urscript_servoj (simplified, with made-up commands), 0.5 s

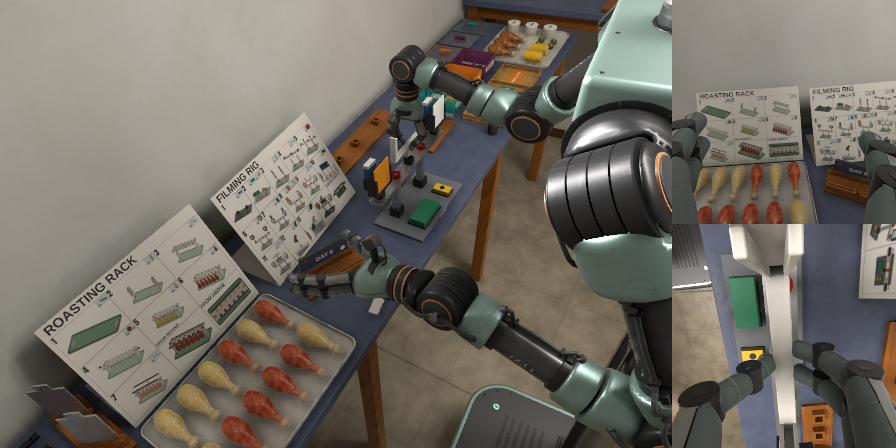R joints 28 13 79 12 -105 1, 557 -329 223, 2 0 -100, 100 -6 2, 11, tips 0 -15 145, 12 13 146, -12 14 146. L joints -36 10 139 0 -23 92, 452 238 383, 98 -7 -18, -10 -99 -11, 126, tips 0 75 145, 12 -74 147, -12 -74 147. Torso joints 930. Base. Camera 93 667 1000, 43 -58 -69, -85 -51 -11
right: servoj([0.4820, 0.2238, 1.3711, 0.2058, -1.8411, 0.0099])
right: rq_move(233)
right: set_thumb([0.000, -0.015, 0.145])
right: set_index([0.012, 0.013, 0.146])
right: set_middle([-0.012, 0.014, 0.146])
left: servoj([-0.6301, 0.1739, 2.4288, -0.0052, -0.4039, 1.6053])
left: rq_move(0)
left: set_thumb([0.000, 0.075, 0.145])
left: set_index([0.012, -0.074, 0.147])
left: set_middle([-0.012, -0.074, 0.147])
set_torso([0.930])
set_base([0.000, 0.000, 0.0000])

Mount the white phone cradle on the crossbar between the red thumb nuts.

right: servoj([0.4835, 0.2334, 1.3647, 0.2012, -1.8433, 0.0032])
right: rq_move(255)
right: set_thumb([0.000, 0.007, 0.135])
right: set_index([0.012, -0.005, 0.139])
right: set_middle([-0.012, -0.003, 0.139])
left: servoj([-0.6297, 0.1746, 2.4285, -0.0056, -0.4038, 1.6063])
